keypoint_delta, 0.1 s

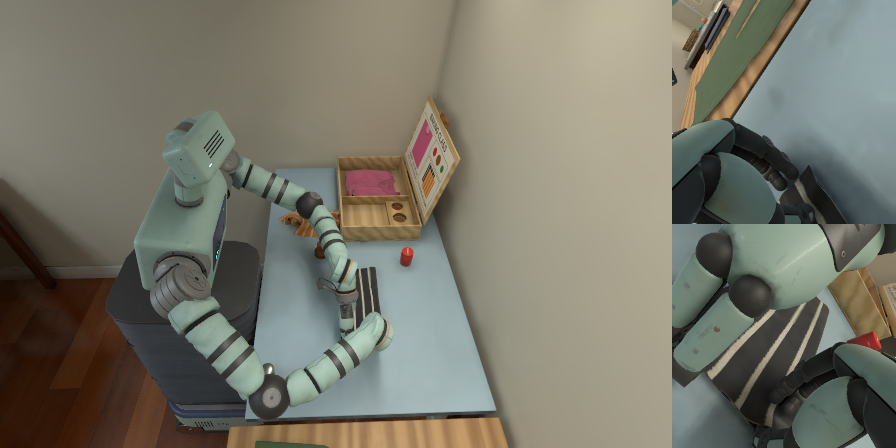R 135 1026 591, 17 98 -1, 3 0 100, 23, tips 13 22 105, 18 57 105, 3 57 105. L 53 1028 590, 13 99 1, -4 0 100, 22, tips 13 -22 104, 18 -57 105, 3 -57 105. Base. Camera 1042, 1 70 72, 100 -2 0

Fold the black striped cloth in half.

R501503500499500496499500505t500500500i500500500m500500500 L500504501500499495500499504t500500500i500500500m500500500 B500500500
